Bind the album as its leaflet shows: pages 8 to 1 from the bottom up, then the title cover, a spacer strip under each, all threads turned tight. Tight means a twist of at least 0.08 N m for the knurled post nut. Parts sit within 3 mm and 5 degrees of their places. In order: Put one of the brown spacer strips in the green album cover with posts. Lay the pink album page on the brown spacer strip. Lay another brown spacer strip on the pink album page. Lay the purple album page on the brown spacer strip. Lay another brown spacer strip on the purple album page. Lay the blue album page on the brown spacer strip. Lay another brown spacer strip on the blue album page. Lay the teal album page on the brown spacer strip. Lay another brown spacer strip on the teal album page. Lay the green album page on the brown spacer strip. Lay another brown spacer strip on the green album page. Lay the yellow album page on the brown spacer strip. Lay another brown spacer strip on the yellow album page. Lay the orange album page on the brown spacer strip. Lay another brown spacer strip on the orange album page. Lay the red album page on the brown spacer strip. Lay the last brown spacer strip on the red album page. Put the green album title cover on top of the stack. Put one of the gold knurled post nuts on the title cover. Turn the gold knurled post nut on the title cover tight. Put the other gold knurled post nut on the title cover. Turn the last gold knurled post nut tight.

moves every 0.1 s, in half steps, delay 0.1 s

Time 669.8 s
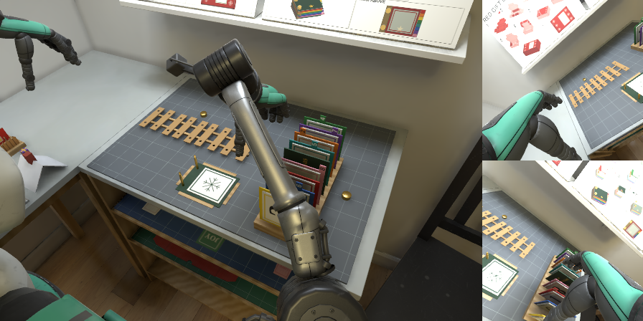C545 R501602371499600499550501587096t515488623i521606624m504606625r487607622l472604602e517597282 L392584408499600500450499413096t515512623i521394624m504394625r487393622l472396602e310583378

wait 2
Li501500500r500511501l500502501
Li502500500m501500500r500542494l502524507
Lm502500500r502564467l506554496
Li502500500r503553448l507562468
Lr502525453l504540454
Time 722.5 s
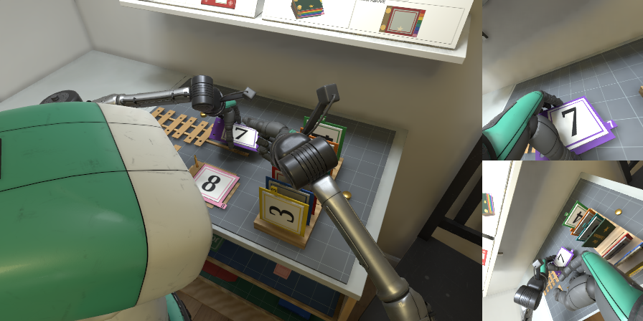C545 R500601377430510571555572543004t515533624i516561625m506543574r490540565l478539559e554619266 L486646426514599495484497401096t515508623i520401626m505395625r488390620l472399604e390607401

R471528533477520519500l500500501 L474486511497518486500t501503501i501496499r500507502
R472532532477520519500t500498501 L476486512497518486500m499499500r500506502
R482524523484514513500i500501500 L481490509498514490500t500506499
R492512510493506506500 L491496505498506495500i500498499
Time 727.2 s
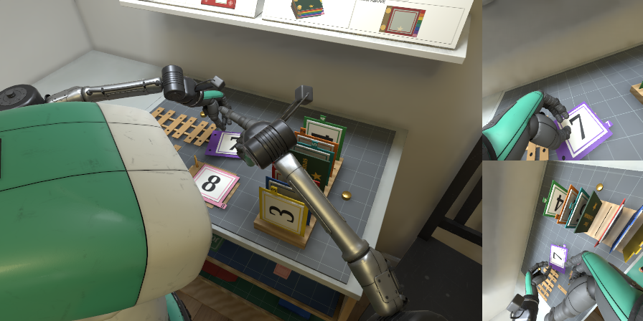C545 R493609385442515580547586519067t515491624i515602625m506544575r490540566l478539560e549617279 L480642429525596488468497405016t515467624i523437625m506437625r490460565l479461559e376598393

L502500501497500501500
L505502504493498501500
L511504511488496504500
L513506516484496506500
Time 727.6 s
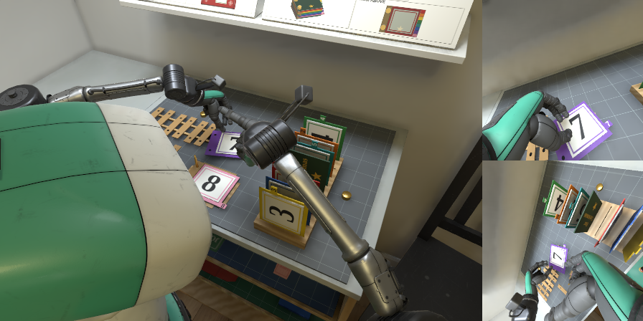C545 R493609385442515580547586519067t515491624i515602625m506544575r490540566l478539560e549617279 L481643429524596485469493405020t515470624i524436626m506436626r490460566l478461560e378600394

L512508518482496506500
R496506505497500501500 L512508518482496506500
R489516517494500504500 L513508516482496506500
R479530535491500507500 L515510517482494508500
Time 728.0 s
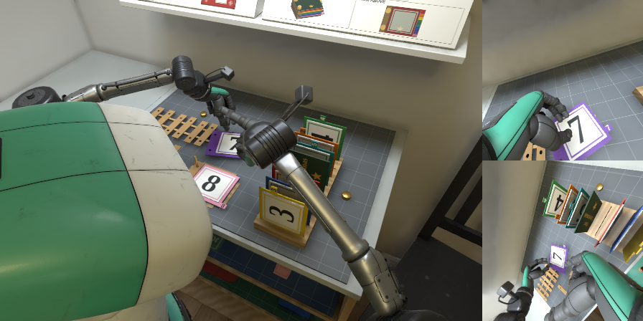C545 R493609386442515580547587518067t515491624i515602625m506544575r490540566l478539560e548617279 L483644432521594475472481406020t515470624i524436626m506436626r490460566l478461560e383603398

R472544551487500510500 L515512517482494508500
R466552560485502511500 L513512516482496506500
R463556563482502512500 L512512518482496506500
R461556562483504510500e456496553 L513510516482494506500
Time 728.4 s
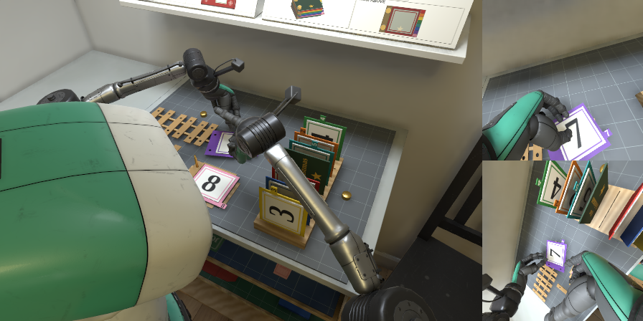C545 R488618396441518578541591510067t515491624i515602625m506544575r490540566l478539560e543619288 L486647435518591463477467408020t515470624i524436626m506436626r490460566l478461560e392608402

R461556562485504509500e463472547 L513510516482494506500
R462556560487504510500e466454544 L513512516482496506500
R465560557488506508500e463452541 L513514516482496508500
R471560549491506507500e463464537 L513514516482494508500
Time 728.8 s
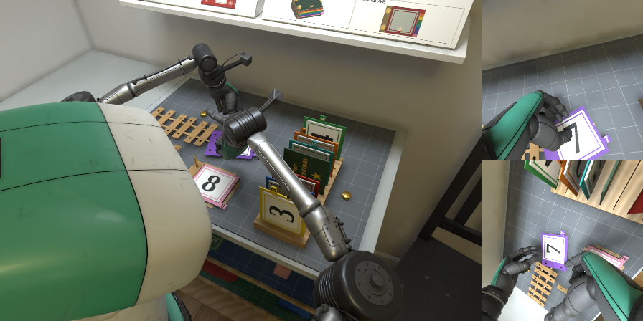C545 R479630409441522577534594498067t515491624i515602625m506544575r490540566l478539560e534614298 L488649439516586451482454413020t515470624i524436626m506436626r490460566l478461560e400612404

R482556534494504504500e472478525 L513512516482494506500
R492544518e483490515 L513514516484496506500
R498524506 L513512516484496506500
R500510500 L513512516482496506500
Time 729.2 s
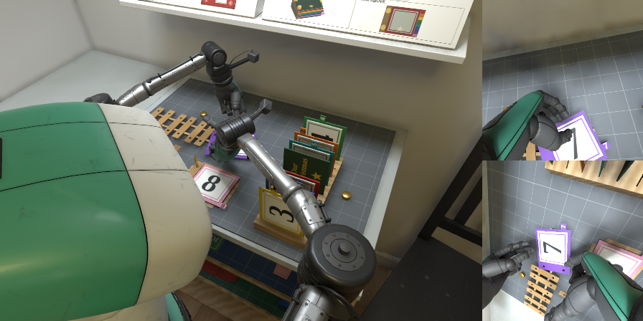C545 R475642417442524578531595493067t515491624i515602625m506544575r490540566l478539560e528609304 L491652442514579441487442419020t515470624i524436626m506436626r490460566l478461560e410614406

L513514516482494506500
L513514516482494506500
L513514516484496508500
R500498500499500502500 L512512514486496507500
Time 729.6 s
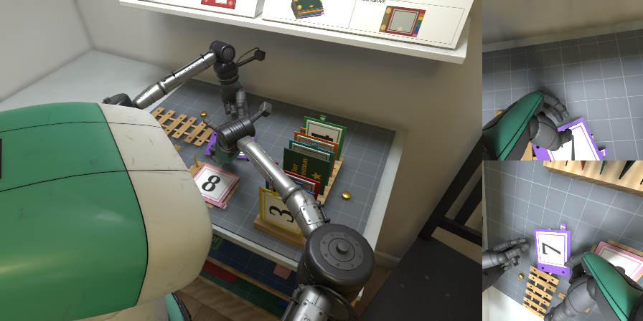C545 R475644417443524578531595493067t515491624i515602625m506544575r490540566l478539560e528609304 L494655446513570430494430429020t515470624i524436626m506436626r490460566l478461560e424615406

L508508508490496504500
L503504503
hold
hold
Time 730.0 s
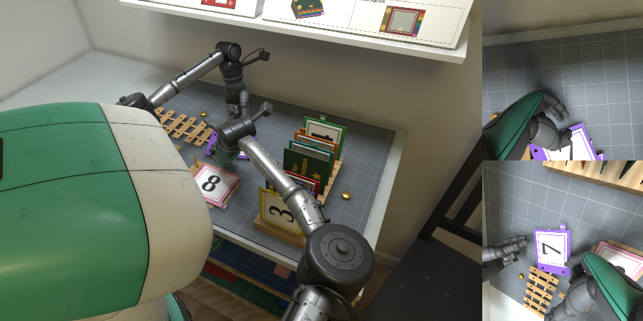C545 R475644417442524578530595492067t515491624i515602625m506544575r490540566l478539560e528609304 L495656447512566426497425434020t515470624i524436626m506436626r490460566l478461560e430615406

hold
R502508501
R503514503
R505516504
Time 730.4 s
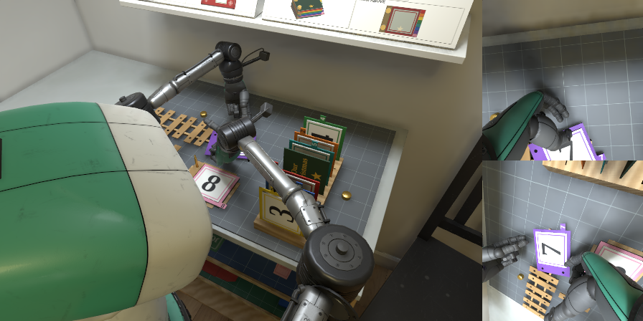C545 R475645417442524578530595492067t515491624i515602625m506544575r490540566l478539560e528610304 L496656447512566426497426433020t515470624i524436626m506436626r490460566l478461560e429615406

R503516503
R502514501
R500510500
R503506503
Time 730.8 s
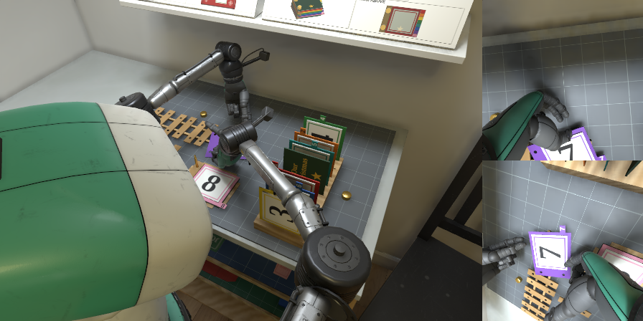C545 R476648418442524578530595493066t515491624i515601625m506544575r490540566l478539560e527611304 L496656447512566426497426433020t515470624i524436626m506436626r490460566l478461560e429615406

R505504509
R507500514
R509500515i501505499
R507500509
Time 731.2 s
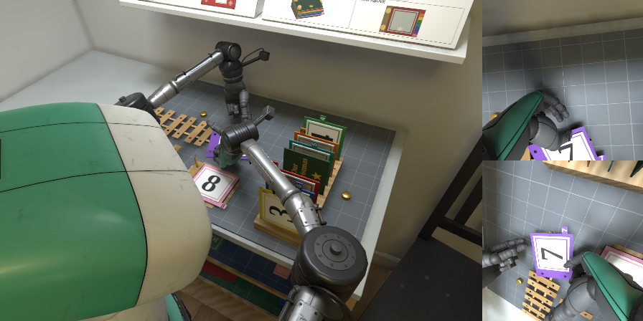C545 R477648420442524578530595493065t515491624i514598626m506544575r490540566l478539560e526612305 L495656447512566426497426433020t515470624i524436626m506436626r490460566l478461560e429615406

Ri501507498
hold
R501502503i501508497
Ri501508497
Ri501509497
R502502501i501510497 L501500498
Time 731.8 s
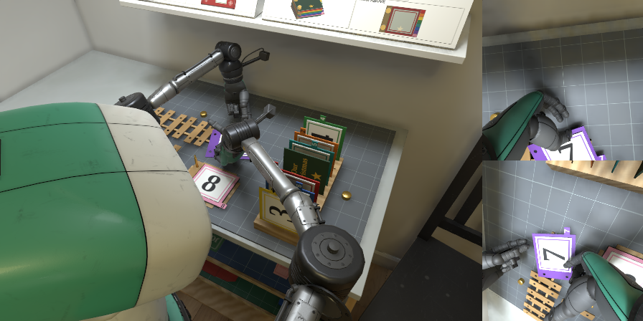C545 R477648420442524578530595493065t515491624i515598626m506544575r490540566l478539560e525612306 L495656447512566426497426433020t515470624i524436626m506436626r490460566l478461560e429615406

L501502492504500502500
Ri501511496 L501504481509500504500
Ri501511496 L501504477511498505500
Ri501511496 L500504474509498504500
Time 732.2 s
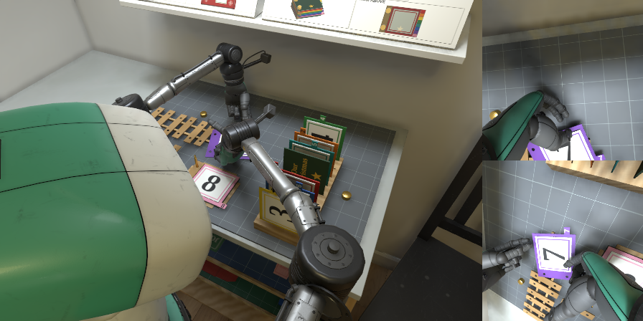C545 R477648420442524578530595493065t515491624i515599626m506544575r490540566l478539560e525612306 L496657444511570430499429429020t515470624i524436626m506436626r490460566l478461560e425616406

Ri501512496 L500504474506498502500
L503504473502500501500
L504504476
Ri500512495 L503504477t500497500i500503500m500503500
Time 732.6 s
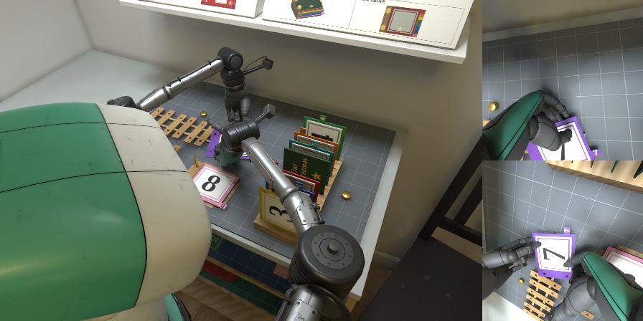C545 R477647420442524578530595493066t515491624i516600626m506544575r490540566l478539560e525612306 L496658439511572432500431427020t515470624i524436626m506436626r490460566l478461560e421617406

Ri500512495 L501504483t500494500i500506500m500505500
L501504487m500505500
Ri500513495 Lt500495500i500502500m500505500
Lt500495500i499500500m500505500
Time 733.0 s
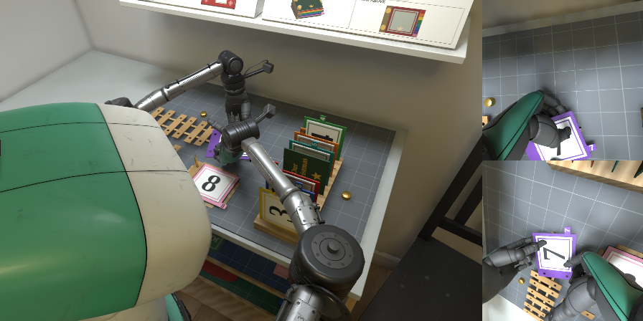C545 R477647420442524578530595493066t515491624i515600626m506544575r490540566l478539560e525612306 L496658436511572432500431427010t515465624i524439626m506441626r490460566l478461560e419618406

Lm500500499
Ri501514494 Lt500499499i499503499m500502499
Lt501492497i499508498m500506497r500500499l501500499
Lt501484493i498512496m500511495r500500497l501500497
Lt502479491i498513495m499512494
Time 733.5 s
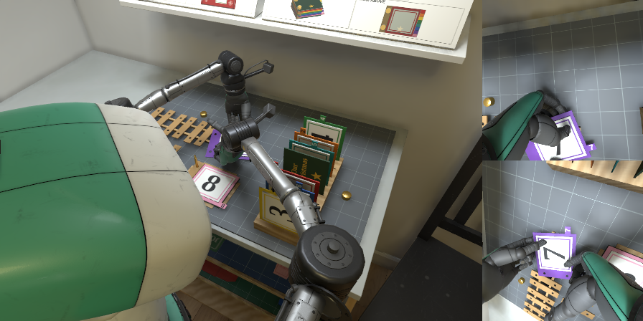C545 R477647420442524578530595493066t515491624i515600625m506544575r490540566l478539560e525612306 L496658435511572431500431428005t515462624i523441625m506443625r490460565l479461559e419618406

R504504500 Li498511496r500500497
R506494496 Lr500500497l501500497
R510482491t501504500i500506497
R516466483t500509500i499493500 Li499509497r500500497
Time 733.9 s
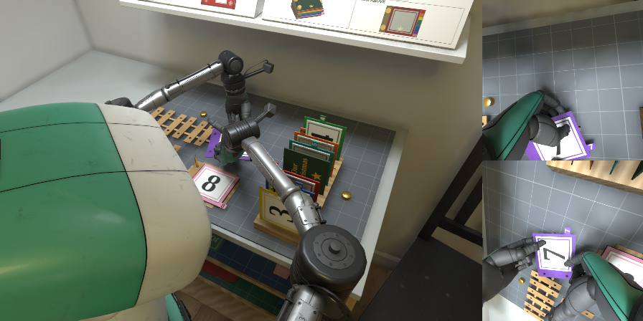C545 R478646419442524578530595492068t515492624i516606623m506544575r490540566l478539560e526611305 L496658435511572431500431428003t515461623i523442625m505444625r490460561l479461555e419618406

R522454474t500513500i499489502 Lr500500497l500500498
R525452467t500512500i500489501e537460474 L500496500
R526456463t500513500i500489500e538454470 L498494499
R526458463t500514500i500488500e535466469 L499490497504500500500r500499498l500499498
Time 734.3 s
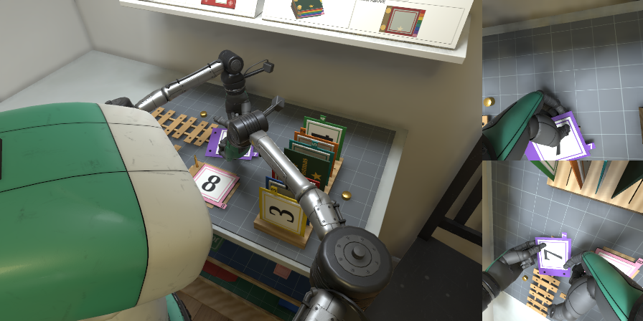C545 R482637414443524578530595493049t515505624i515594625m506544575r490540566l478539560e532606301 L496658435511572431500431428003t515461623i524443625m505444625r490460559l479461553e419618406

R525456465t500514500i500488500 L498486495505498498500
R523454466t500512500i500488500 L497480492505498498500
R522456468t500509500i500488500 L494476489505498498500
R516466476t500508500i500488500 L494470484508496497500r499499499l500499499
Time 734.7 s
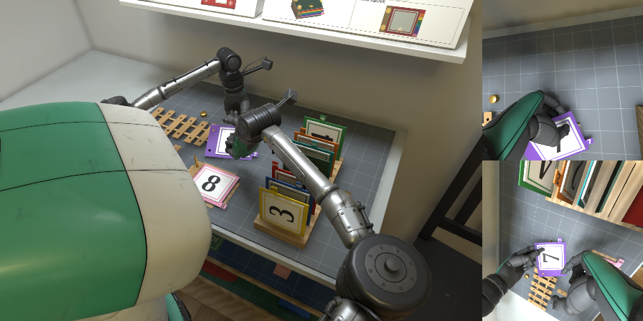C545 R488628406442524578530595493025t515521624i515578625m506544575r490540566l478539560e539600295 L496655434512574434500433426001t515461623i523444624m505445624r490459557l479460552e417617406

R510480487t500507500i500488500 L492466482508496497500
R502490494t501503499i501494499m500500499r500500499l501500499 L491464479508496497500
Rt500499500i500498500m500501500r500500499l501500500 L491464479510496496500t501481492i499506498m500508497r500498499l500499500
Rt500501500i500497500m500501500 L491466479510496496500
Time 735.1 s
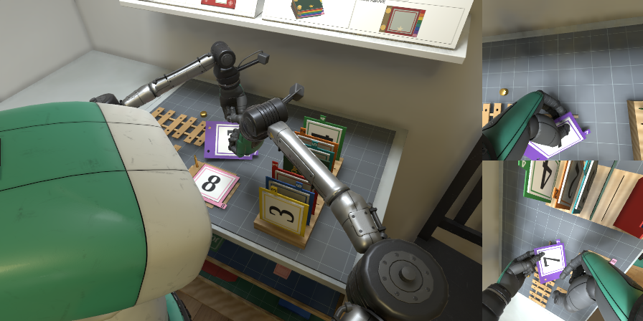C545 R489624404442524578530595492012t515528624i515566625m506543574r490540566l479539559e541598292 L494648430516577439501438422000t515460623i523445624m505446624r490459556l478459551e412615406

Rt501509498i501489498m500500498r500500499l500500499 L491468479509496495500
Rt500501500i500498500m500499500r500500501l499500500 L492474482506496496500
Rt500503499i500497499r500500501l499500500 L495480487505496498500
Rt499497501i499504501m500500501r500500501l500500501
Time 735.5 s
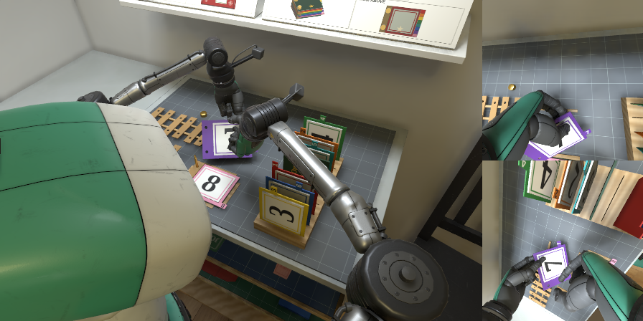C545 R489624404442524578530595493006t516531623i516561625m506543573r490540566l478539559e541598291 L493642427521581445502443418000t515460623i524444624m505445624r490457556l478458551e406612406

hold
hold
hold
L498494499498506499500
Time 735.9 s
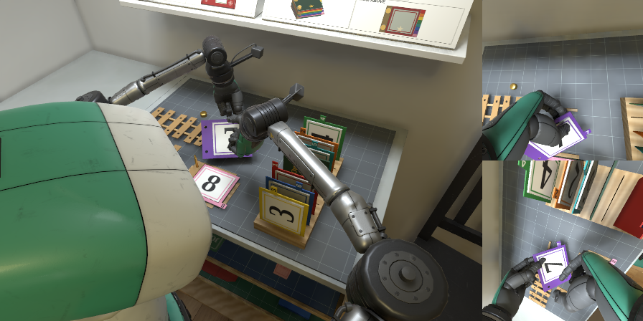C545 R490624404442524578530595492010t515529624i515563625m506544574r490540566l478539560e541598292 L493641426521581445502444417000t515460623i524444624m505445624r490457556l478458551e405612405

Ri500501500 L493490501499510497500
L486484503498518495500e487488499
L479478504494524493500
L471474503489524491500
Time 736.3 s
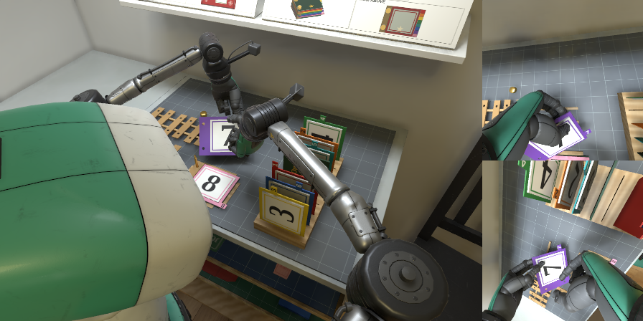C545 R490624404442524578530595492010t515529624i515564625m506544574r490540566l478539560e541598292 L491639427517580442493442419000t515460623i524444624m505445624r490457556l478458551e404611405

L463474500483522489500
L456474497479518487500
L452476495477514488500
L449478492475510487500
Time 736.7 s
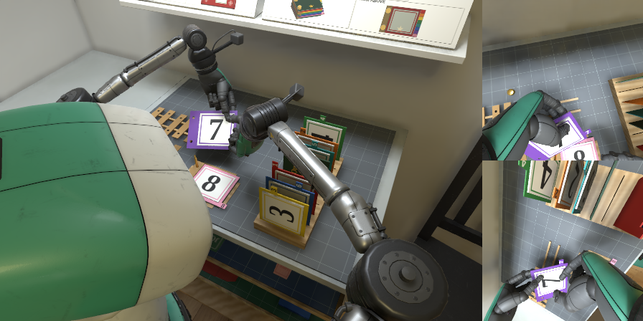C545 R489624404442524578530595493010t515529624i515564625m506544574r490540566l478539560e541598292 L482633426514570430476434429000t515460623i524444624m505445624r490457556l478458551e399609404

R499500497501500498500 L448480489475506487500
R488500486503498497500 L446482488472502488500
R475500472508494497500 L447484487472500490500
R462502456513490495500 L450484485472498490500
